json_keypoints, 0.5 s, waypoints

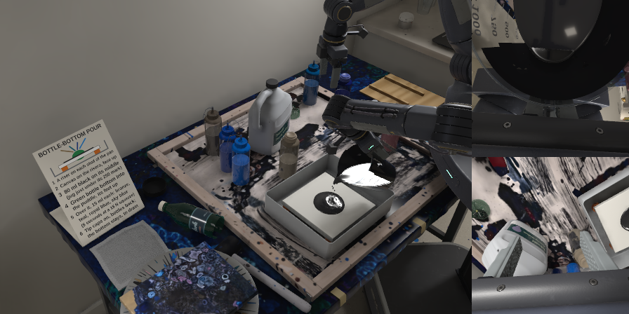R 505 -217 1092, 0 0 -100, -22 98 0, 74. L 389 47 1000, -68 -11 -72, 16 -99 0, 12. Base. Camera 836 1064 1854, -2 -76 -64, -100 3 0
{"right": {"points": [505.0, -217.0, 1211.9, 515.7, -262.9, 1091.9, 495.2, -170.8, 1092.0]}, "left": {"points": [470.4, 60.7, 1087.3, 391.2, 31.7, 1000.5, 386.2, 62.9, 1000.5]}, "base": [0.0, 0.0, 0.000]}

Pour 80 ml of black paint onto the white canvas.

{"right": {"points": [505.1, -217.0, 1211.9, 515.8, -262.8, 1091.8, 495.2, -170.7, 1092.0]}, "left": {"points": [473.0, 60.7, 1086.8, 391.7, 37.5, 1001.0, 388.5, 57.3, 1001.1]}}
